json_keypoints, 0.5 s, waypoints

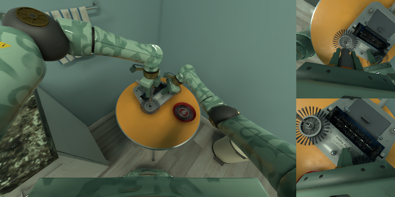R 611 -106 811, 3 51 -86, 99 12 11, 0. L 507 -9 931, 0 2 -100, 86 -50 -1, 32. Base. Head 0 52. Camera 152 0 1334, 62 0 -79, 0 -100 0
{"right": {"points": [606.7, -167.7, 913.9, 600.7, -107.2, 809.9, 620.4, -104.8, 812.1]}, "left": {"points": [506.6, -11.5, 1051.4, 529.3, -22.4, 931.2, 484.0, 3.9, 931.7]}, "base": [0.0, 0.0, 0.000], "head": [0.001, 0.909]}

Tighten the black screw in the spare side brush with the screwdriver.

{"right": {"points": [606.4, -166.9, 906.8, 600.1, -107.1, 802.4, 619.9, -104.6, 804.6]}, "left": {"points": [507.0, -12.4, 1046.9, 513.4, -19.9, 926.9, 503.3, -2.6, 927.0]}}
